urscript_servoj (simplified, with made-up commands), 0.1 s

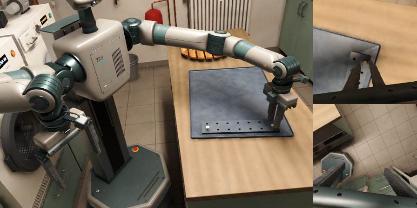R joints -4 112 17 124 -65 87 -143, 402 -452 243, 0 0 -100, 0 -100 0, 128. L joints 83 17 -77 48 -102 93 82, 797 192 47, 0 0 -100, 79 -62 0, 28. Torso joints 671. Base. Camera 901 -672 791, -51 62 -60, 82 56 -12
right: servoj([-0.0682, 1.9602, 0.2903, 2.1652, -1.1313, 1.5217, -2.4874])
right: rq_move(0)
left: servoj([1.4515, 0.2978, -1.3477, 0.8423, -1.7793, 1.6304, 1.4302])
left: rq_move(200)
set_torso([0.671])
set_base([0.000, 0.000, 0.0000])

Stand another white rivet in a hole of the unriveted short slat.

left: servoj([1.4339, 0.2939, -1.3522, 0.8310, -1.7862, 1.6101, 1.4228])
set_base([0.000, 0.000, -0.0004])
